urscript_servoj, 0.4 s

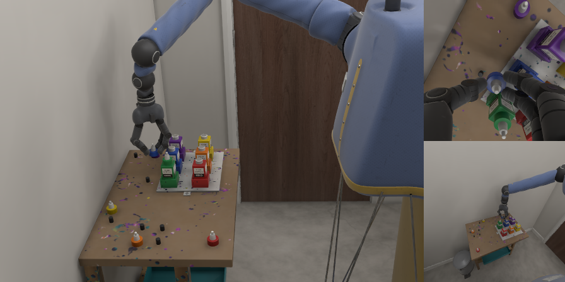R joints 112 33 -126 101 -64 13 -55, 788 -211 118, 1 0 -100, -86 -51 0, 24, tips 0 -23 175, 15 23 177, -15 23 177. Torso joints 723. Base. Camera 412 1325 946, 9 -88 -46, -100 -7 -6
servoj([1.9590, 0.5672, -2.1997, 1.7705, -1.1090, 0.2266, -0.9551])
rq_move(215)
set_thumb([0.000, -0.023, 0.175])
set_index([0.015, 0.023, 0.177])
set_middle([-0.015, 0.023, 0.177])
set_torso([0.723])
set_base([0.000, 0.000, 0.0000])

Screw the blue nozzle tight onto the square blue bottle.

servoj([2.0041, 0.6190, -2.1990, 1.8556, -1.1251, 0.2309, -1.6395])
rq_move(240)
set_thumb([0.000, -0.010, 0.170])
set_index([0.015, 0.013, 0.174])
set_middle([-0.015, 0.012, 0.174])
set_base([0.000, 0.000, -0.0002])
